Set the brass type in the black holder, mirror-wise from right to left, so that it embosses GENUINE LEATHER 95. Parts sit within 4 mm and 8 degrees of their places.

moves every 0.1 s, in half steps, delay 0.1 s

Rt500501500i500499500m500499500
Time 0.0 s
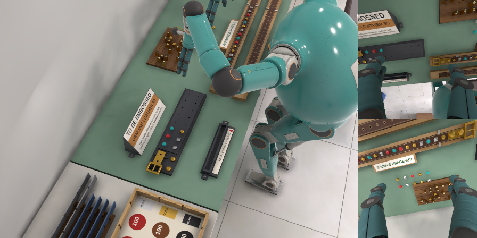C553 R542795613500600500448501414126t500425646i512574647m488574647e589748670 L513789537501600500551500586126t500575645i512426647m488426647e537743468

Rt500509500i500491500m500491500 L495500495
Rt500512500i500488500m500488500 L489500485
Rt500511500i500489500m500489500 L480500469
Rt500508499i500490499m500490499 L472500451
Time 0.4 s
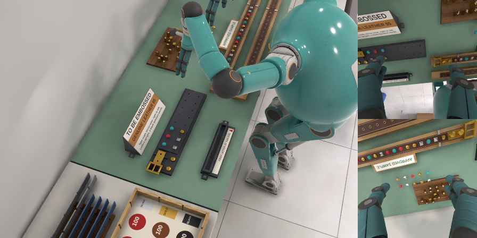C553 R542795613500600500448501414112t500435646i512564647m488564647e589748670 L511789535501600500551500586126t500575645i512426647m488426647e537744467

Rt500507500i500489500m500489500 L469500436
Rt500506500i500489500m500489500 L472500424
Rt500506500i500488500m500488500 L480500426
Rt500507500i500489500m500489500 L489500438
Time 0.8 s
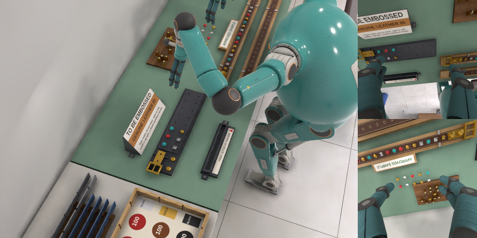C553 R542795613500600500448500414092t500443646i512552647m488552647e589748670 L505789520501600501552499586126t500575645i512426647m488426647e537757460

Rt500508500i500489500m500489500 L495500448e517526477
Rt500508500i500488500m500488500 L499500451e528504475
Rt500508500i500488500m500488500 L501500447e535496473
Rt500509500i500488500m500488500 L503500447e537494473
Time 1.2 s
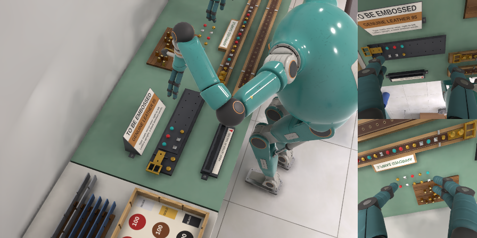C553 R542795613500600500448500414067t500453646i512536647m488536647e589748670 L504789507500600501551499586126t500575645i512426647m488426647e543764453

Rt500509500i500488500m500488500 L503500458e531494478
Rt500509500i500488500m500488500 L504500472e519494488
Rt500512500i500487500m500487500 L503500486
Rt500512500i500494500m500494500 L501500496
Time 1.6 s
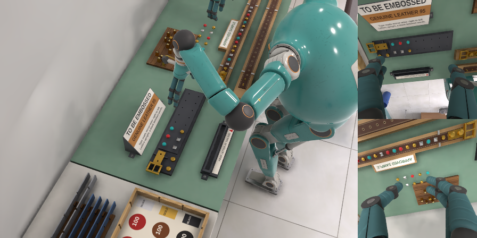C553 R542795613500600500448500414042t500464646i512523647m488523647e589747670 L505789500500600500551500586126t500575645i512426647m488426647e548763450

Rt500512500i500494500m500494500
Rt500513500
Rt500503499i500496499m500496499
Rt500511496i500490497m500490497
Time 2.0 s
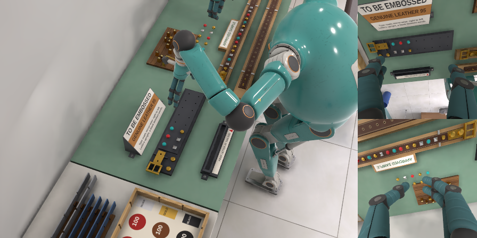C553 R542795613500600500448501414024t500477646i512518647m488518647e589748670 L505789500500600500551500586126t500575645i512426647m488426647e548763450

Rt500503499i500498499m500498499
Rt500511497i500494498m500494498 B499502504
Rt500498502i500505501m500505501 B498507512
Rt500499501 B497513522
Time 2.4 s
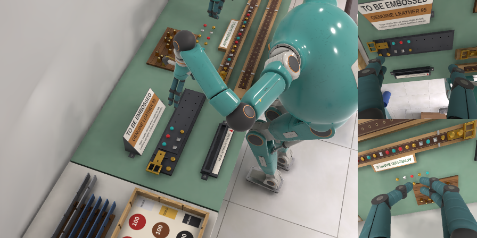C553 R542795612500600500449500414011t500484643i512512645m488512645e588748669 L505789499500600500551500586126t500575645i512426647m488426647e548763449

Rt500497502 B496518531
B495522538
B493526545
B492529551
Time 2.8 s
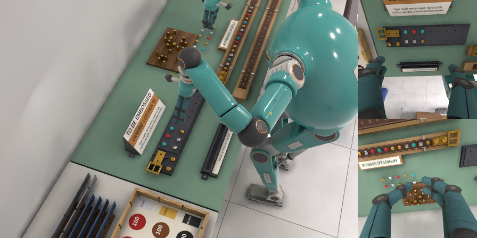C553 R533795590500600500460500408018t500482645i512517646m488517646e572748652 L510789473500600500540500592126t500575645i512426647m488426647e560763429

B491532557
B491534560
B490535562
B490535562
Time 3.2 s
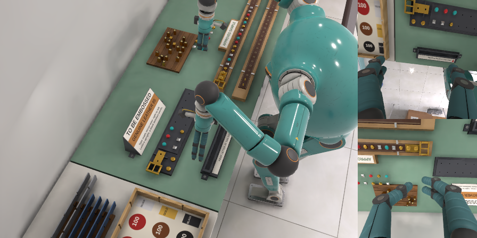C553 R525795556500600501477501403018t500482645i512517646m488517646e553748624 L524789437500600500523500597126t500575645i512426647m488426647e581763402

B490535561
B491534559
B492531556
B492528551
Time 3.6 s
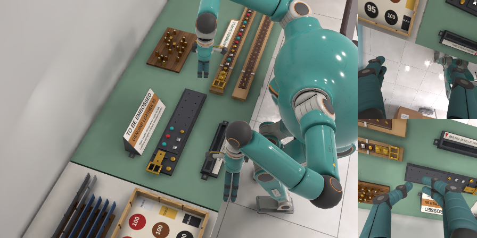C553 R524795520500600501495501400018t500482645i512517646m488517646e539748593 L545789403500600501505499600126t500575645i512426647m488426647e607763379

B493525545
B494521537
B496517529
B498512520
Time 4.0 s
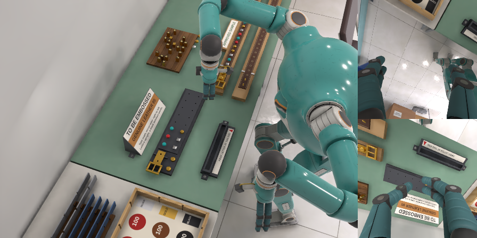C553 R527795499500600501506501400018t500482645i512517646m488517646e534748575 L560789385500600501494499600126t500575645i512426647m488426647e623763369

B499506511
hold
hold
hold
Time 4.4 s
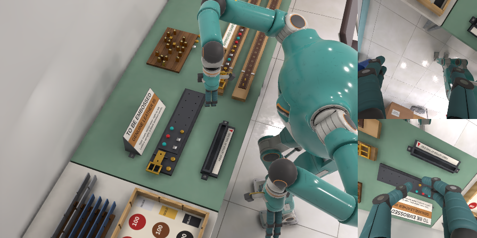C553 R528795494500600501509501400018t500482645i512517646m488517646e532748568 L564789381500600500491500600126t500575645i512426647m488426647e629763366

hold
hold
hold
hold
R498500510t500501500
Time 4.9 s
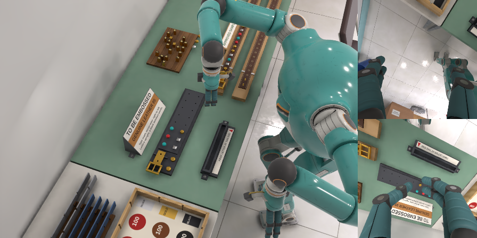C553 R528795494500600501509501400018t500482645i512517646m488517646e532748568 L564789381500600500491500600126t500575645i512426647m488426647e629763366

R496502520t500504499i500498500m500498500
R494504535500498500500t500501500i500500501m500500501
R490506549t500503499i500498500m500498500
R484508570500498500500t500501500i500499500m500499500
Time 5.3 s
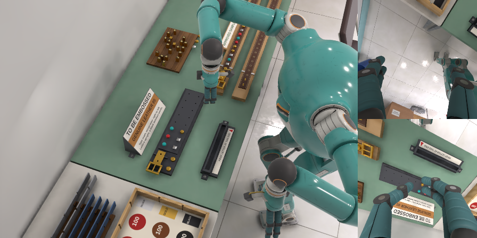C553 R527795500500600501510501400016t500484645i512516647m488516647e532749575 L564789381500600500491500600126t500575645i512426647m488426647e629763366

R482510588500496500500t500503499i500497499m500497499
R481514602498494501500t500501500i500499500m500499500e525512598
R479518612498494501500t500499501e535514603
R476520615499494498500e543516603
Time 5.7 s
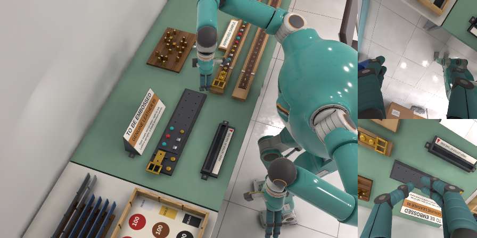C553 R523798520499600499513500401012t500486645i512515646m488515646e538752596 L564789381500600500491500600126t500575645i512426647m488426647e629763366

R476520615499492498500
R477522613500492500500
R477526613500492500500
R477526613498492501500
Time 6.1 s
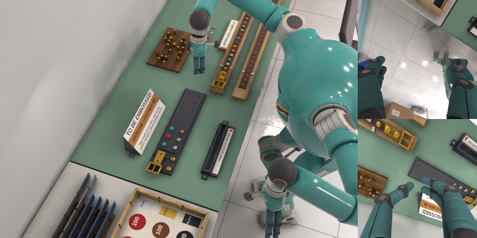C553 R518803545500600498518498402014t500484646i512515646m488515646e549756616 L564789381500600500491500600126t500575645i512426647m488426647e629763366

R477526613498492501500
R477528613500492500500e563498554
R479532612501492502500
R477532611500492503500
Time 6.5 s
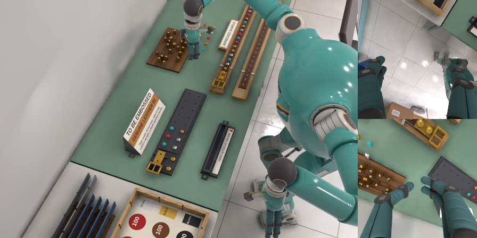C553 R513809570500600497524497403014t500484646i512515646m488515646e564757629 L564789381500600500491500600126t500575645i512426647m488426647e629763366

R477534611498494501500
R477536611500494500500
R480536608500494500500
R483534590500494500500
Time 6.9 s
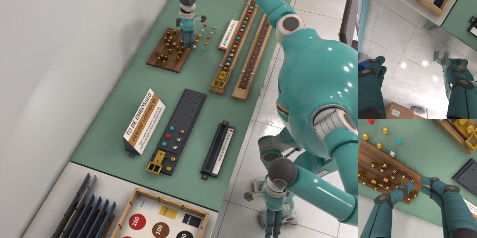C553 R508816591500600496529496404014t500484646i512515646m488515646e572758634 L564789381500600500491500600126t500575645i512426647m488426647e629763366

R486530569
R492528542501498502500
R496524522
R499516508
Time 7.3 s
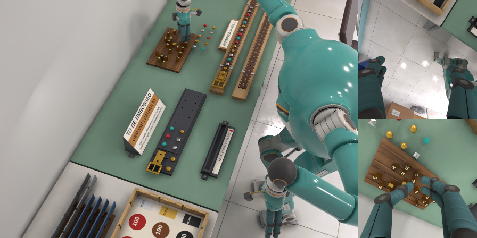C553 R505823607500600495532496405014t500484646i512515646m488515646e575759636 L564789381500600500491500600126t500575645i512426647m488426647e629763366

R498508501
R500504500
hold
hold
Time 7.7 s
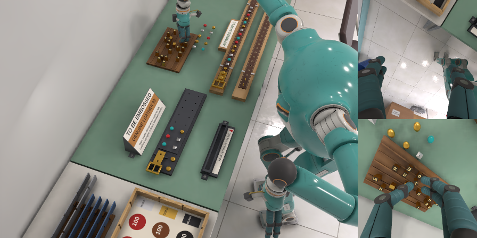C553 R505825608499600495532496405014t500484646i512515646m488515646e575760636 L564789381500600500491500600126t500575645i512426647m488426647e629763366

hold
hold
R503510497
R505520496
R506526495
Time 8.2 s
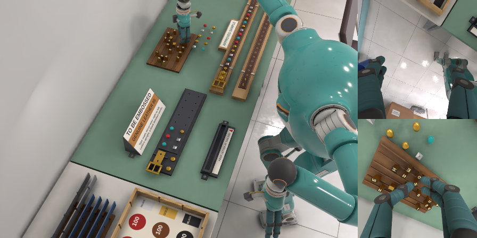C553 R505827608499600496532496405014t500484646i512515646m488515646e575760636 L564789381500600500491500600126t500575645i512426647m488426647e629763366

R506526495
R506526495
R505524496
R503518497
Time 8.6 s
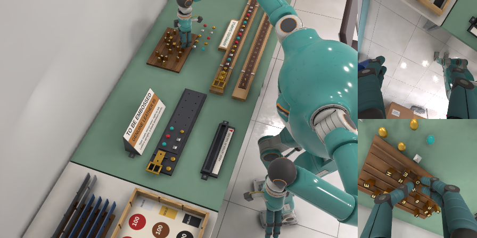C553 R507833606499600496532496405014t500484646i512515646m488515646e575761636 L564789381500600500491500600126t500575645i512426647m488426647e629763366

R502512499
R500510500
R500514500
R500514500
